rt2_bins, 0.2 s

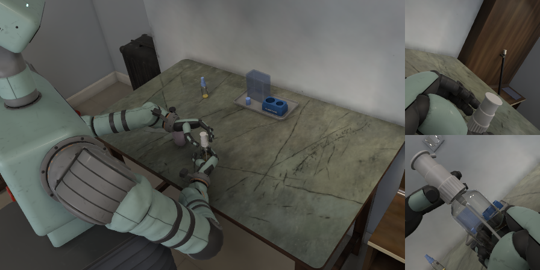R 434 88 90, 28 96 10, 96 -28 3, 0, tips -6 14 97, 17 28 65, 5 25 61. L 420 45 155, -15 -94 -31, -99 16 0, 33, tips 13 -17 104, 17 -62 105, 4 -63 105. Base. Camera -11 -693 887, 39 66 -64, 79 -60 -14

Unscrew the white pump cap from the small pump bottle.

0 128 128 128 128 128 128 249 128 128 128 128 128 128 128 128 128 128 128 128 128 128 129 175 128 124 128 128 132 128 128 131 128 128 128 128
